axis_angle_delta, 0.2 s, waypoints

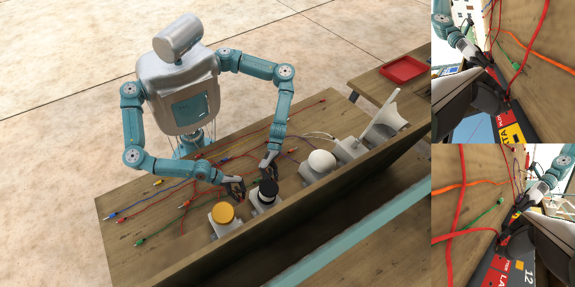R 664 -12 55, 73 2 -68, -3 100 0, 4, tips 15 32 124, 16 58 125, 6 45 64. L 664 158 55, 76 0 -65, 0 100 0, 3, tips 15 -33 124, 16 -59 126, 7 -45 63. Base. Camera 972 -224 995, -54 22 -81, 47 88 -7

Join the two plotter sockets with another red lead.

right position: 3.3 0.0 -0.1; rotation: 0.02 -0.75 -0.66 3.7; gripper: 0.0; thumb: 0.1 0.7 -0.2; index: 0.1 -0.7 -0.2; middle: 0.0 0.0 0.0
left position: 3.2 0.1 0.0; rotation: 0.56 0.81 -0.18 0.5; gripper: 0.0; thumb: 0.1 -0.7 -0.2; index: 0.1 0.8 -0.3; middle: 0.0 0.0 0.0
base: 0.0 0.0 0.0
